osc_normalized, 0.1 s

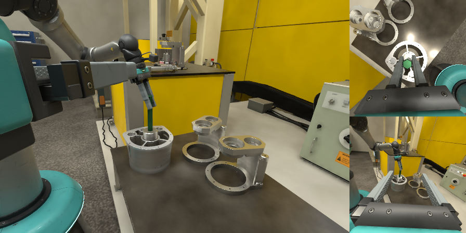R 421 -72 440, -19 98 -7, 98 20 9, 80. L 295 350 259, 38 -2 -92, -6 -100 0, 22. Camera 577 -238 471, -28 89 -37, 95 32 4

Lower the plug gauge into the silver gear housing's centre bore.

[0.000, 0.000, 0.000, 0.000, 0.000, 0.000, -1.00, 0.004, -0.004, -0.013, 0.000, 0.000, 0.000, 0.99]
